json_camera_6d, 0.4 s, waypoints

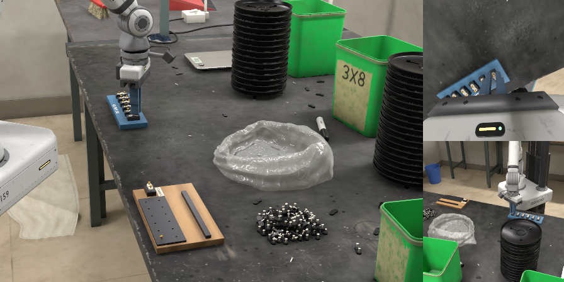R -188 -80 1557, -4 91 41, -15 40 -90, 9. Camera 1385, 3 -91 -42
{"arm": {"position": [-0.188, -0.080, 1.557], "rotation": [0.988, 0.096, -0.122, -0.151, 0.403, -0.903], "gripper": 0.009}}

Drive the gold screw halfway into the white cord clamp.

{"arm": {"position": [-0.188, -0.080, 1.558], "rotation": [0.932, -0.119, 0.342, 0.360, 0.393, -0.846], "gripper": 0.000}}
